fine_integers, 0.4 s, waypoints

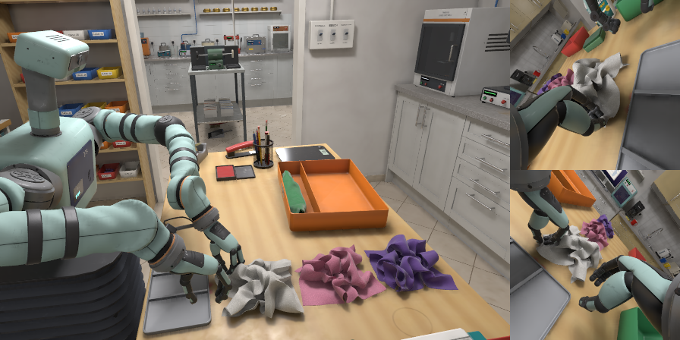R 434 -397 987, 0 0 -100, 100 6 0, 32, tips 13 17 105, 18 62 106, 3 61 105. L 478 -259 922, 1 -1 -100, -84 54 -1, 0, tips 13 -33 103, 17 -45 104, 3 -46 104. Base. Camera 476 -868 1448, 11 90 -41, 99 -13 -3
43409,-39725,98673,-21577,-22807,-54,3186,1274,1716,10476,1763,6176,10561,341,6148,10520,47788,-25889,92196,-14985,27542,-152,7,1323,-3319,10327,1743,-4540,10439,321,-4631,10437,0,0,0

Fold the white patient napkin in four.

43413,-39733,98668,-21552,-22839,-54,3204,1288,1699,10477,1760,6181,10559,343,6154,10517,47798,-25705,93341,-14990,27540,-159,0,1417,-3968,10121,1694,-4015,10234,333,-4440,10358,6,0,0
